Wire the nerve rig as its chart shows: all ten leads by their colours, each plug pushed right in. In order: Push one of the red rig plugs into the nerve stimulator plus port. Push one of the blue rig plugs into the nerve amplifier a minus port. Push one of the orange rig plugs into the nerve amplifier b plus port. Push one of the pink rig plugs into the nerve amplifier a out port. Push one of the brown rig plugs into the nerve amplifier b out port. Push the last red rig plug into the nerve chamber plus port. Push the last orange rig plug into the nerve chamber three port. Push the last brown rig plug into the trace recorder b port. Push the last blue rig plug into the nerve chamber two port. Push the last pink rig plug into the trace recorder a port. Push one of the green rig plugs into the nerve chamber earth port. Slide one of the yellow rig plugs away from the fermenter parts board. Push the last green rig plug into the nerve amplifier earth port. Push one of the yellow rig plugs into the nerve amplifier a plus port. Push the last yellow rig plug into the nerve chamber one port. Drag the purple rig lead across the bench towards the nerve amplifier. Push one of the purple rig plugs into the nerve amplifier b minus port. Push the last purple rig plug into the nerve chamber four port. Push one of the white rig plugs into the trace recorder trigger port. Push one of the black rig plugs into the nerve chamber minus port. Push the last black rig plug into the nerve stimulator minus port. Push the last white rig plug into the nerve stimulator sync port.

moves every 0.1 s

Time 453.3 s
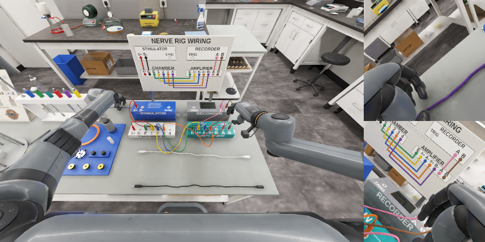C552 R560614347491593536477462590028t517525623i526569625m506569625r487540567e628551244 L396655403500600503495503400007t517470607i525437609m506456575r487460567e408585293 E500552

L500506500
L500506500
L500505500
L500507499
L500500500t500501501
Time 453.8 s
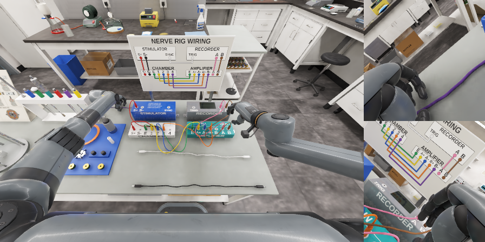C552 R560614347491593537477462590028t517525623i526569625m506569625r487540567e627551245 L396657404500600504495504400006t517470606i525437608m506456575r487460567e410585294 E500552

hold
hold
hold
hold
hold
Lt500496500i499504500
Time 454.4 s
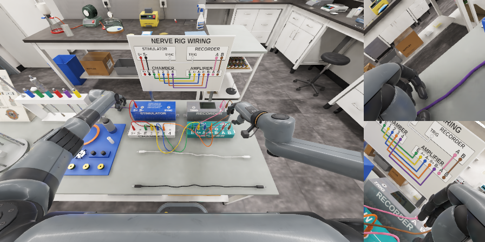C552 R560614347491593536477462590028t517525623i526569625m506569625r487540567e628551244 L396657404500600503495503400007t517470607i525437609m506456575r487460567e409585294 E500552

hold
Li499505500
L500500500t500498500i499505500
Li500505500
Lt500498500i499505500
